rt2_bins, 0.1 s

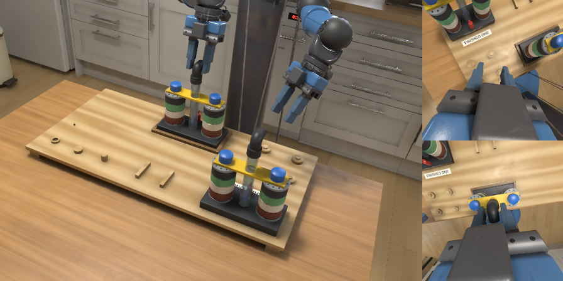R 414 -2 248, 26 0 -97, 0 -100 0, 35. L 429 246 194, 41 -29 -86, -58 -82 0, 41. Base. Camera 1306 383 741, -75 -27 -60, -40 91 8

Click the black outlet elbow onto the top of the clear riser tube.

0 128 128 138 128 128 128 160 128 128 128 128 128 128 145 128 128 128
